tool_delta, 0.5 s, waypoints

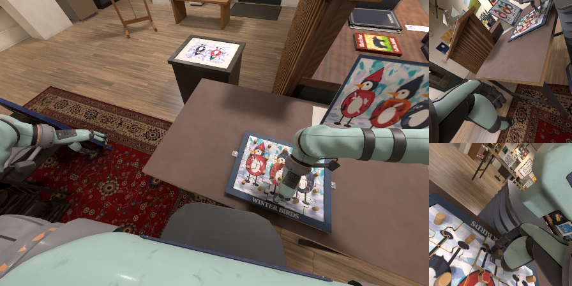R 190 490 87, 0 100 -3, -56 -2 -83, 3, tips 13 30 104, 20 44 105, 5 48 105. L -417 419 228, 0 100 0, -77 0 -64, 27, tips 13 -20 104, 20 -59 105, 5 -59 106. Camera 530, -4 87 50, 100 4 0

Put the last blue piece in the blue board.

R501501509500500500497t501507498i499497498m500495498 L500500500500500500501t500500500
